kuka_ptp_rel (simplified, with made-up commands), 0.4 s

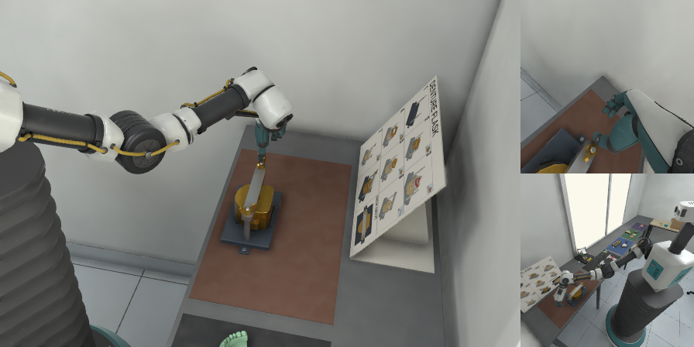R joints 48 5 48 32 -73 -53, 641 -199 117, -1 0 -100, 68 73 0, 40, tips 21 19 124, 24 75 126, 7 74 125, -10 40 66, -22 39 60. Torso joints 445. Base. Camera -143 -955 999, 54 52 -66, 72 -69 4

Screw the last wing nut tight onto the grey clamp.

PTP_REL {A1 -2.56, A2 3.28, A3 7.74, A4 5.83, A5 -10.44, A6 -7.40}
GRIP(37.3)
SET_thumb({thumb_x -4.1, thumb_y -0.6, thumb_z 0.6})
